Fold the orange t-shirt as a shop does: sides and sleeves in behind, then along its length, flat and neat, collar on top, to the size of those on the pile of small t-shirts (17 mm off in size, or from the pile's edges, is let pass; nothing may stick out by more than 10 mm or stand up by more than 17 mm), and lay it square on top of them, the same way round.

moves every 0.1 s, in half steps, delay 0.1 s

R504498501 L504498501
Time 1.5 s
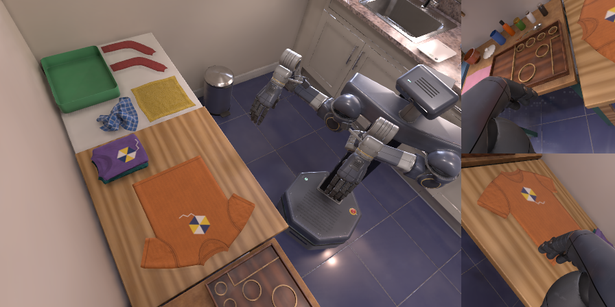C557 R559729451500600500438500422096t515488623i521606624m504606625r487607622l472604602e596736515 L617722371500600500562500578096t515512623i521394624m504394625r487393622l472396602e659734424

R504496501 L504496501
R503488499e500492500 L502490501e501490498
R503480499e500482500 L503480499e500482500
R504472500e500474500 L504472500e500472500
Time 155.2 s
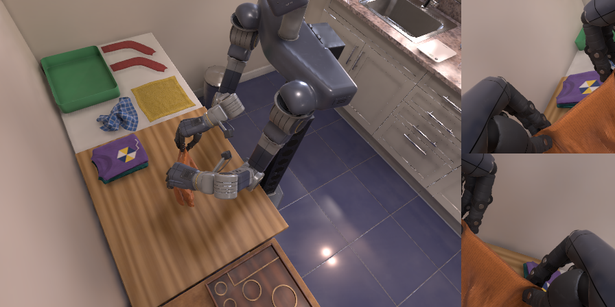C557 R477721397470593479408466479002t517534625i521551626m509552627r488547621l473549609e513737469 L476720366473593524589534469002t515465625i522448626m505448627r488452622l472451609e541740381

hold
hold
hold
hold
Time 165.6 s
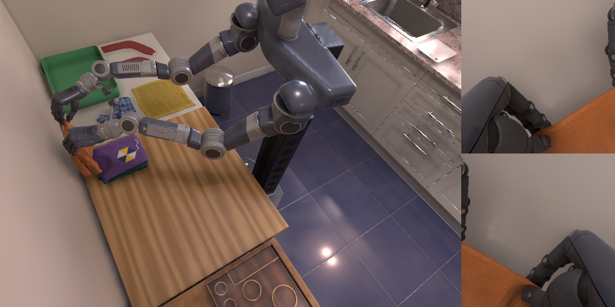C557 R362725423469581450436443448002t519535625i522552626m509552627r488547621l473549609e467709485 L379726395441581493574557535001t514464625i522448626m505447627r487452622l472451609e506720402

hold
R504506500 L504506500
R504516500 L504516500
R504522500 L504524500
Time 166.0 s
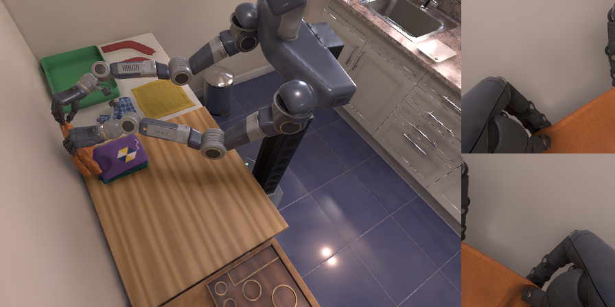C557 R362727423469581450436443448002t519535625i522552626m509552627r488547621l473549609e467709485 L380727395441580493574557535001t514464625i522448626m505447627r487452622l472451609e506720402

R504522500 L504524500
R506522500 L504522500
R506522500 L504520500
R506520500 L505520498
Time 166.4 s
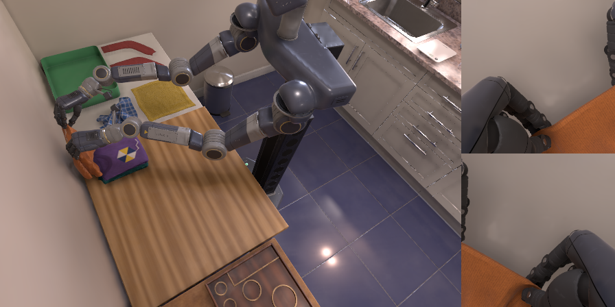C557 R362732423469581450436443448002t519535625i522552626m509552627r488547621l473549609e468710485 L380732395441581493574557535001t514464625i522448626m505447627r487452622l472451609e507721402

R506516500 L505518498
R509514499 L505514498
R510510502 L509508499
R515504506 L518506504
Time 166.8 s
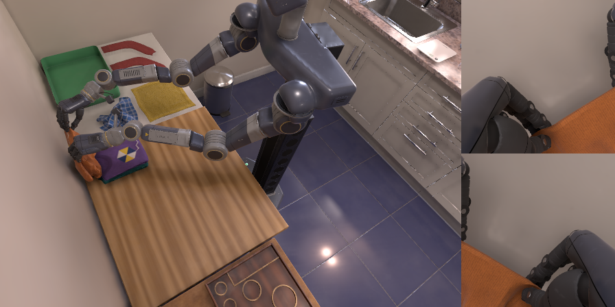C557 R363737422469581450436443448002t519535625i522552626m509552627r488547621l473549609e469712484 L380737395441581493574557535001t514464625i522448626m505447627r487452622l472451609e508723402

R524502511 L524504509
R533502515 L533504515
R539502517 L537502516
R540502517 L537502514
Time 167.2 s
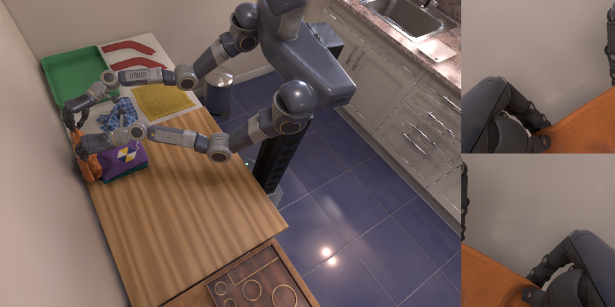C557 R368738425468581450436443448002t519535625i522552626m509552627r488547621l473549609e473718486 L386738397441580493574557535001t514464625i522448626m505447627r487452622l472451609e512726403

R537504516 L536504513
R534504513 L534504513
R534504513 L534506513
R536506513499498502500 L534506513499500502500
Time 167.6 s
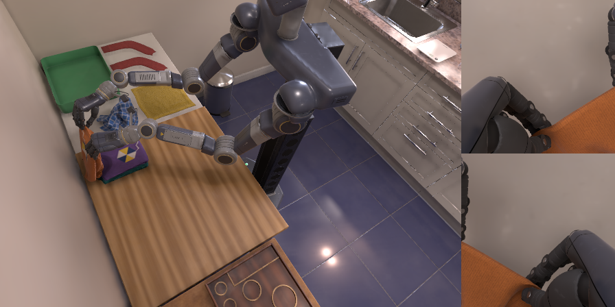C557 R376739428468580450436443448002t519535625i522552626m509552627r488547621l473549609e479726489 L393739401441580493574557535001t514464625i522448626m505447627r487452622l472451609e518732404

R536506513 L534506513
R533506515497500501500 L534506513499500502500
R531508514 L534506513
R531510514 L534508513
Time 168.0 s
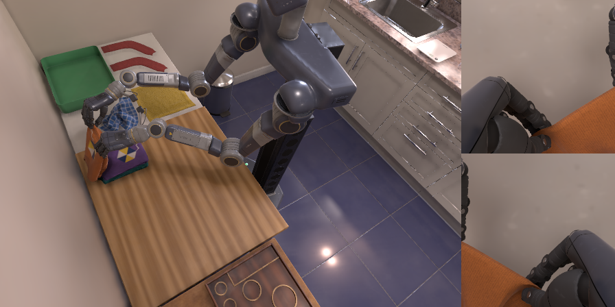C557 R383741431468580449437441449002t519535625i522552626m509552627r488547621l473549609e486732491 L400741404440580492573559535001t514464625i522448626m505447627r487452622l472451609e525736404

R531510514499500502500 L531510514499500502500
R531512514 L529514513
R529512513 L529514513
R529514515 L529516513
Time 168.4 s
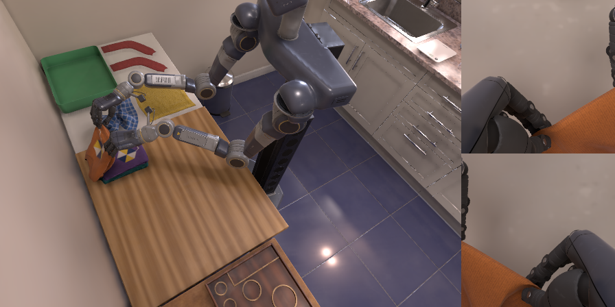C557 R389743434467579448438441449002t519535625i522552626m509552627r488547621l473549609e493737493 L406744407439579492573559535001t514464625i522448626m505447627r487452622l472451609e531739405

R527518514 L529518513
R527520514 L527518512
R525518514499500502500 L525518514499500502500
R525518514 L525520514
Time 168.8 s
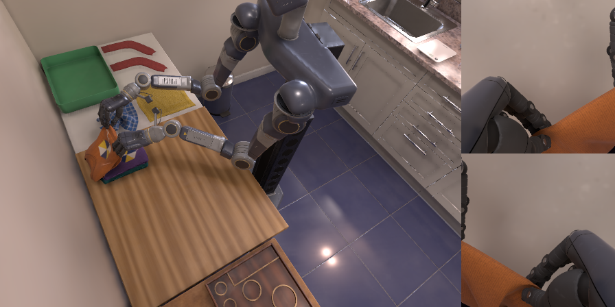C557 R396748438467579448438440449002t519535625i522552626m509552627r488547621l473549609e501741495 L413749410439579492572560535001t514464625i522448626m505447627r487452622l472451609e538742405

R523518513 L523518513
R522518510 L522518510
R519518512497498501500 L522518510
R519518512 L519518512499502502500
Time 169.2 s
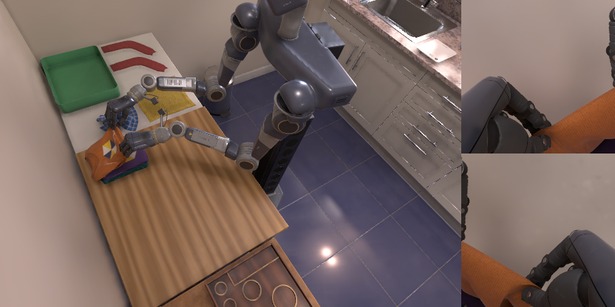C557 R400753440466578447438439450002t519535625i522552626m509552627r488547621l473549609e506743497 L417753413439579492572560534001t514464625i522448626m505447627r487452622l472451609e543744405

R519518512 L517518511
R518516509 L518520509
R516518508 L517518506
R514516508499500502500 L517518506
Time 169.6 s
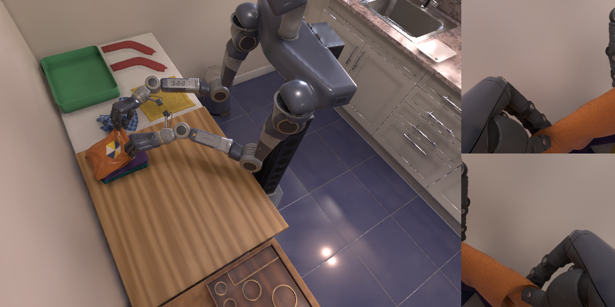C557 R403756442466578447439439450002t519535625i522552626m509552627r488547621l473549609e509744498 L420757415438578492572561534001t514464625i522448626m505447627r487452622l472451609e546745405

R514516508 L514516508499500502500
R514516508 L512516507
R512514507 L512516507
R511514506 L512512507
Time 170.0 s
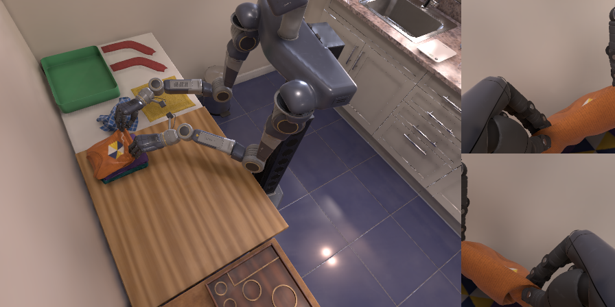C557 R406761444466578447439439450002t519535625i522552626m509552627r488547621l473549609e513745498 L423761417437578492572561534001t514464625i522448626m505447627r487452622l472451609e549745405

R509512505 L509510504
R507506503 L506506500
L504502500
hold
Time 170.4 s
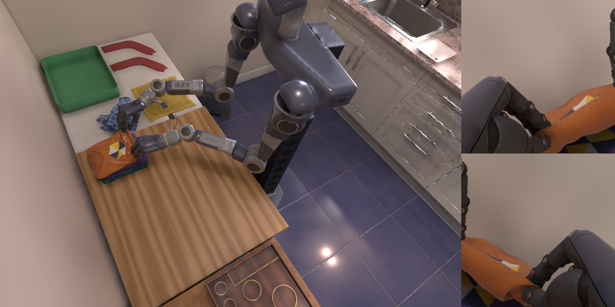C557 R407763445466578447439439450002t519535625i522552626m509552627r488547621l473549609e514745499 L424763417437578492572561534001t514464625i522448626m505447627r487452622l472451609e550746405

hold
R502498501499500502500
hold
hold
R503498499
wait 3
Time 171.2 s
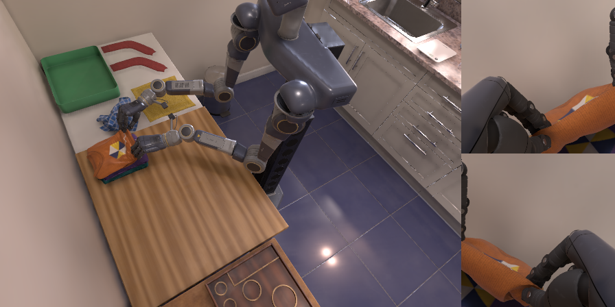C557 R407763445465577447439438450002t519535625i522552626m509552627r488547621l473549609e515745499 L424763417437578492572561534001t514464625i522448626m505447627r487452622l472451609e550746405

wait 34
R504502501 L504502501
R506506502 L506506502499500502500
R507508505 L509508504
R509508505 L509508504
R509510504499500502500 L509510505
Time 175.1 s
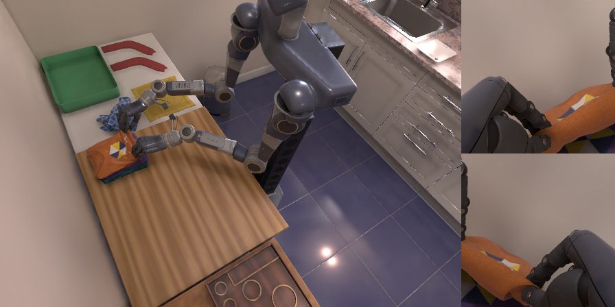C557 R408764445465577447439438450002t519535625i522552626m509552627r488547621l473549609e515745499 L425764418437577491571562533001t514464625i522448626m505447627r487452622l472451609e551746404

R509510504 L509512505499500502500
R511512506 L511512504
R511512506497500501500 L511512504499500502500
R511512504 L511512504
